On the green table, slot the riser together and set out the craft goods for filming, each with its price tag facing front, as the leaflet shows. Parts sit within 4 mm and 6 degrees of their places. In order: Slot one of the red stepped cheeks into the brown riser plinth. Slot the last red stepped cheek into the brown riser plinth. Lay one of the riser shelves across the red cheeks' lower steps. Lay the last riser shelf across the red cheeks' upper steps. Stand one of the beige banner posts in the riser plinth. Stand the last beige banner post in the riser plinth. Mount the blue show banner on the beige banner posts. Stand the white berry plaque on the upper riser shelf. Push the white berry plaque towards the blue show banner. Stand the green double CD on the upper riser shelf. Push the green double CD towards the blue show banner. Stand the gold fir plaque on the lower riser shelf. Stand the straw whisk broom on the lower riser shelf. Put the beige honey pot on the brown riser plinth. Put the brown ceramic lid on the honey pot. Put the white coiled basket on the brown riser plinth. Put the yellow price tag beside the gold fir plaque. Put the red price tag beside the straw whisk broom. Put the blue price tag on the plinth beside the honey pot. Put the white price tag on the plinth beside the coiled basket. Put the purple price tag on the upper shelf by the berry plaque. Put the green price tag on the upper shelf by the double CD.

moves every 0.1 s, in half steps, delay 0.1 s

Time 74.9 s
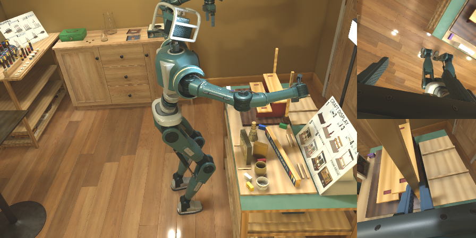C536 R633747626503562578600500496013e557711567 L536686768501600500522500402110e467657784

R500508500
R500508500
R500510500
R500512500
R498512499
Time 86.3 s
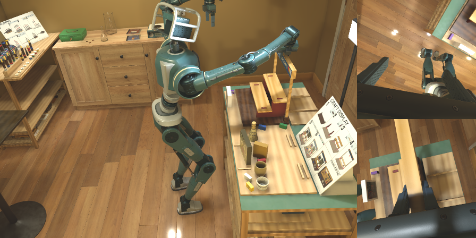C536 R634715679502588548600500496024e571688616 L536686768501600500522500402110e467657783

R500512500
R502512501
R502512501
R503516500
R503500500500500500500
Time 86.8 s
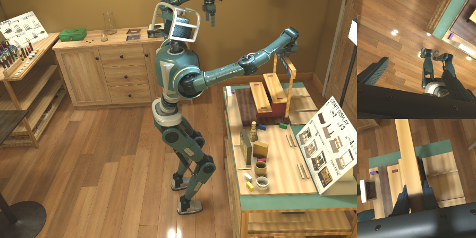C536 R634716679502587549600500496024e571689615 L536686768501600500522500402110e467657783

R503500500502500501500
hold
hold
hold
hold
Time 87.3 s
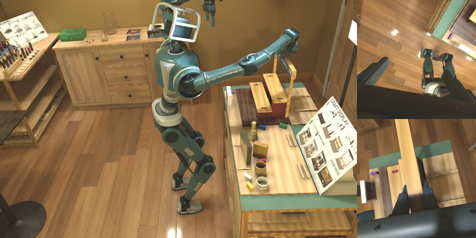C536 R634716679502587550600500496024e571690615 L536686768501600500522500402110e467657783

R500496500
R500492500
R500488500
R500488500
R498488499
R498486499
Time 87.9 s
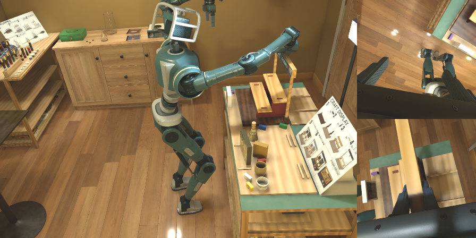C536 R635714679502587549600500496024e571689616 L536686768501600500522500402110e467657783

R500486500
R500488500
R500494500502500501500
R500500500
R500506500
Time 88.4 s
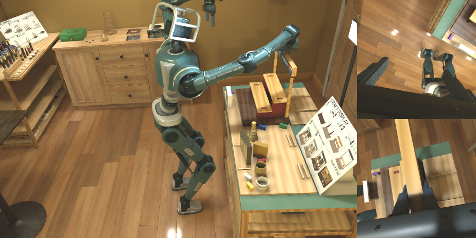C536 R635712679501587550600500496024e570687617 L536686768501600500522500402110e467657783

R500510500
R500510500
R500510500
R500510500
R498512499
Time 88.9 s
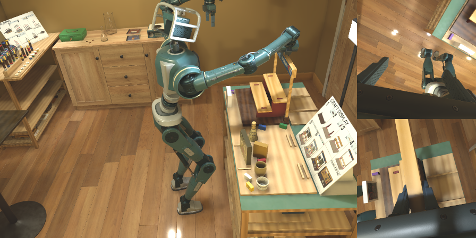C536 R635714679501586550600501496024e571689616 L536686768501600500522500402110e467657783

R498510499
R500510500501500498500
R502512501
R503516500
R501500498500500500500
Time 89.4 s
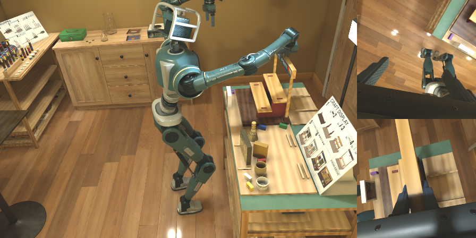C536 R634716679502587550600500496024e571689614 L536686768501600500522500402110e467657783

R503500500502500501500
hold
hold
hold
R500498500498500499500
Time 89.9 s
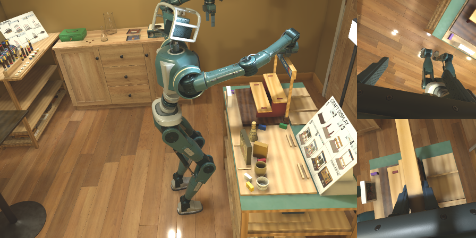C536 R635716679502586551600500496024e571690614 L536686768501600500522500402110e467657783

R500498500
R500494500
R500490500
R500486500
R498486499
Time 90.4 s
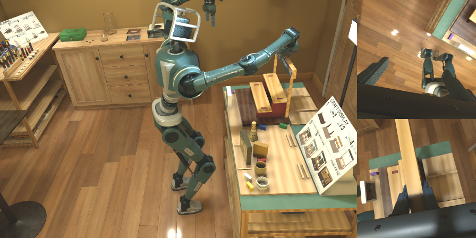C536 R635715679502586550600500496024e571689615 L536686768501600500522500402110e467657783

R498488499
R500488500
R500488500
R497490500502500501500
R494496500
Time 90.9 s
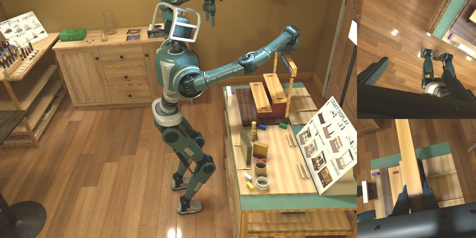C536 R635712679502586550600500496024e571688616 L536686768501600500522500402110e467657783

R497504500
R499508502
R500510500
R498510499
R498510499
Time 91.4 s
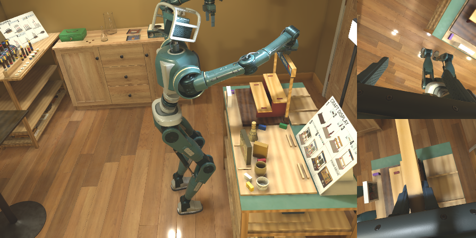C536 R634713679502586551600500496024e571688615 L536686768501600500522500402110e467657783

R500510500
R500510500
R498510499
R498510499
R501510498
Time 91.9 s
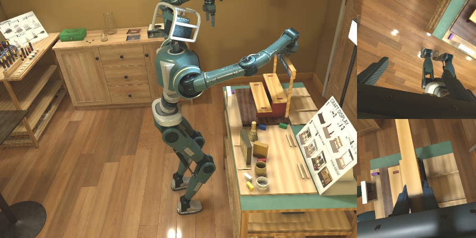C536 R634716679501586551600500496024e571690613 L536686768501600500522500402110e467657783

R500512500
R498514499
R498510499
hold
hold
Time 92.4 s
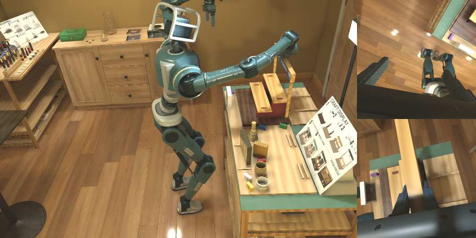C536 R634718679502585552600500496024e571691611 L536686768501600500522500402110e467657783

hold
R500508500
R500510500497500500500
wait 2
R501512498
hold
R502500501500500500500
hold
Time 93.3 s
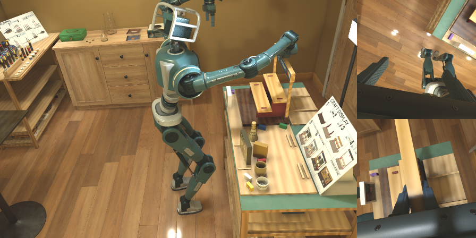C536 R634718679502585552600500496024e571692611 L536686768501600500522500402110e467657783

hold
R500500500
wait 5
R500500500500500500510
hold
hold
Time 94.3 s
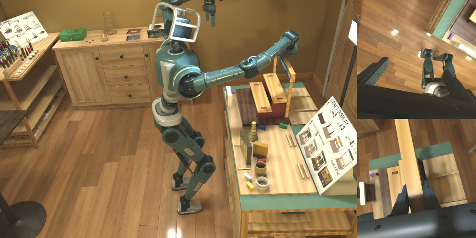C536 R634718679502585552600500496031e571691611 L536686768501600500522500402110e467657783

hold
hold
hold
hold
R498486487499500502500
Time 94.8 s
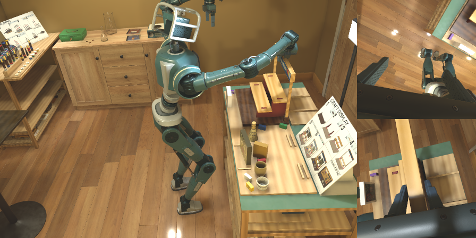C536 R634718679502585552600500496034e571691611 L536686768501600500522500402110e467657783

R498470475
R499458470
R495454472497500500500
R482458474492500501500
R465462476487500500500
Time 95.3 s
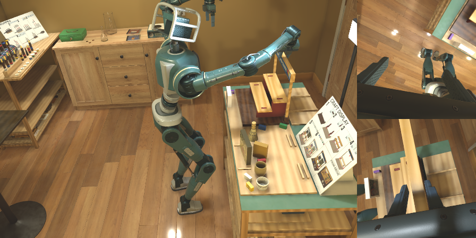C536 R633709673502586551600500496034e570688610 L536686768501600500522500402110e467657783

R443470478480500502500
R425480480473502504508
R414500493468502504500
R415520504468500504500
R417536514469500502500
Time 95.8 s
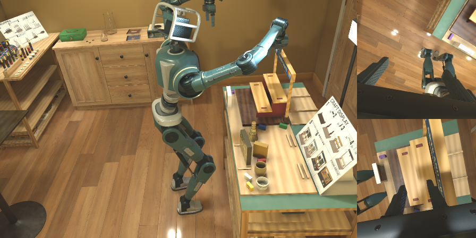C536 R615705669501595530600501495042e566680601 L536686768501600500522500402110e467657783

R418548519472500502500
R418556525477500502500e497494500
R420562529482500503500e500498506
R423564532485500503500e504502511
R425568533487500502500e506506518
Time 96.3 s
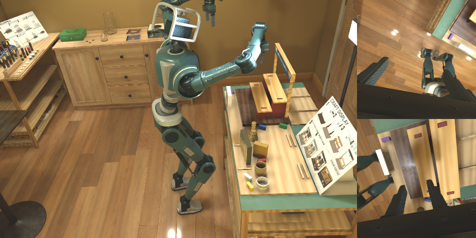C536 R593719674500600508600501494042e565678601 L536686768501600500522500402110e467657783

R425572533490500502500
R427574533492500501500
R430572532
R430576532497500500500
R433578529
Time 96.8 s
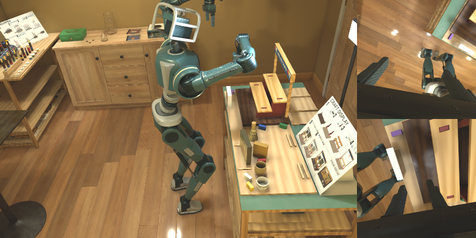C536 R573739683500600500600500494042e567681607 L536686768501600500522500402110e467657783

R436580529
R445582524
R453580518e510524532
R470570511
R485554505
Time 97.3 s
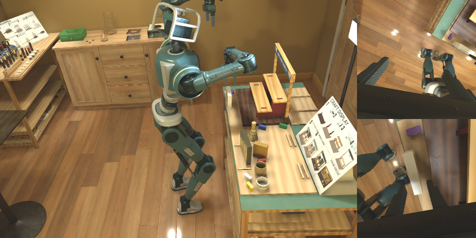C536 R558760689500600499600500494042e571688616 L536686768501600500522500402110e467657783

R493530502
hold
R500500500
hold
R503504500
R504526501
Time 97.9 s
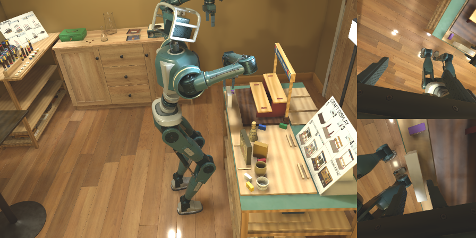C536 R557766690499600500600501494042e571691618 L536686768501600500522500402110e467657783

R505548504501500498500
R503554503
R502546501503500500500
R500536500
R500526500
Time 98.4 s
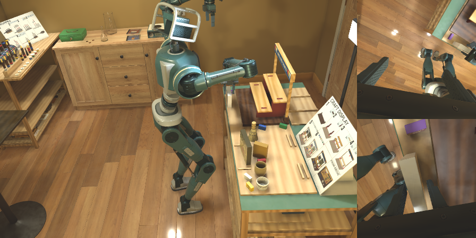C536 R558777690500600501600500494042e573697620 L536686768501600500522500402110e467657783

hold
R500504500
hold
R500500500500500500479
hold
hold
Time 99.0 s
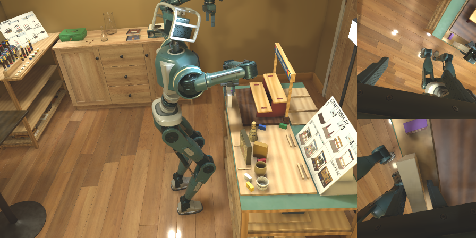C536 R558780690500600501600500494039e573699620 L536686768501600500522500402110e467657783

hold
hold
hold
R500500500500500500492
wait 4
R500480500500506500500
R503458500500514500500
R508440499500530500500
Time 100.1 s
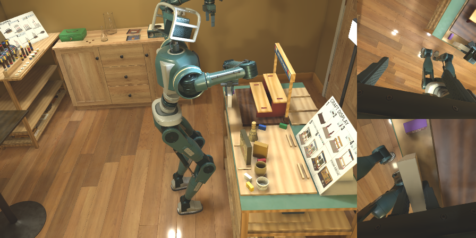C536 R558779690500600501600500492026e573698620 L536686768501600500522500402110e467657783

R515430497500548500500
R525428498498560499500e488452490
R534430500500566500500
R537436503500568500500
R540440503501570498500
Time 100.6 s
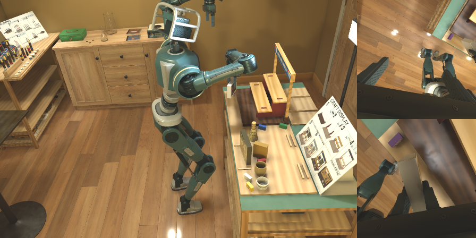C536 R563761690500600501586500450026e570688616 L536686768501600500522500402110e467657783

R543444502501570498500
R544446504500568500500
R547450503500568500500
R547454503501570498500
R549458505501570498500
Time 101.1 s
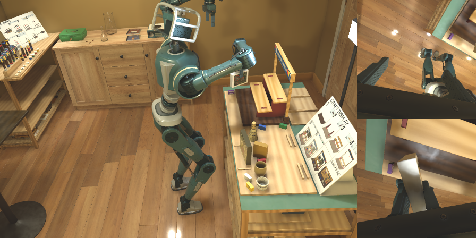C536 R574746691501600501538501408026e568680615 L536686768501600500522500402110e467657783

R549460505500568500500e489474517
R549464505500568500500
R551466504501570498500
R553470503501570498500
R553474503501570498500
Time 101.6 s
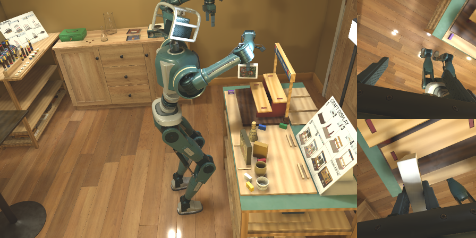C536 R588735692502600501474502403026e565675619 L536686768501600500522500402110e467657784

R554478501501570498500
R554482501501570498500
R555490500501570498500
R555496500501570498500
R557506498501568498500
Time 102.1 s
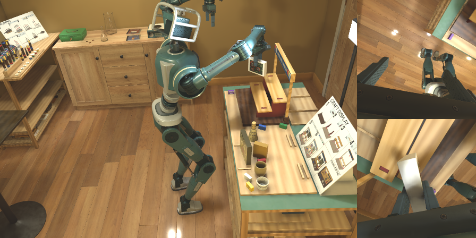C536 R602730693503600501420503440026e564674626 L536686768501600500522500402110e467657784

R555516497501568498500
R549528495501564498500
R539538494501554498500
R524540497501536498500
R511534499500520500500
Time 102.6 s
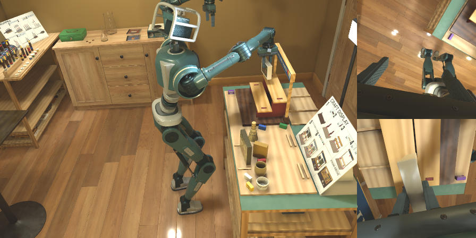C536 R616736692504600500400504495026e566680633 L536686768501600500522500402110e467657784

R503520500
hold
hold
hold
hold
R500506497
